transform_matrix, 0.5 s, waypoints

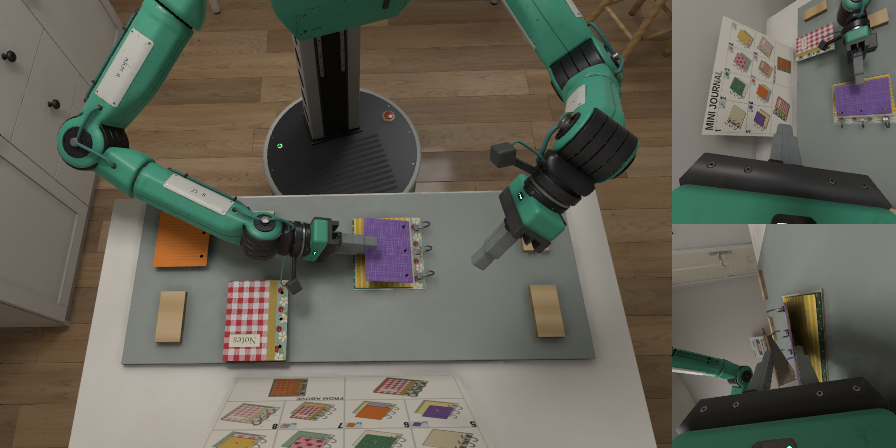R 582 -108 58, 27 92 -29, -9 -27 -96, 32. L 727 12 287, 28 -64 -71, -73 34 -59, 0. Base. Camera 883 -230 953, -38 8 -92, 29 96 -4
right matrix: 0.958 -0.085 0.274 0.582 -0.287 -0.274 0.918 -0.108 -0.003 -0.958 -0.286 0.058; gripper: 0.032
left matrix: -0.620 -0.731 0.284 0.727 -0.690 0.336 -0.641 0.012 0.373 -0.594 -0.713 0.287; gripper: 0.000
base: 0.000 0.000 0.000

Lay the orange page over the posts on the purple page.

right matrix: 0.958 -0.086 0.275 0.576 -0.288 -0.274 0.918 -0.125 -0.004 -0.958 -0.287 0.065
left matrix: -0.620 -0.731 0.284 0.727 -0.689 0.335 -0.642 0.012 0.374 -0.595 -0.712 0.287
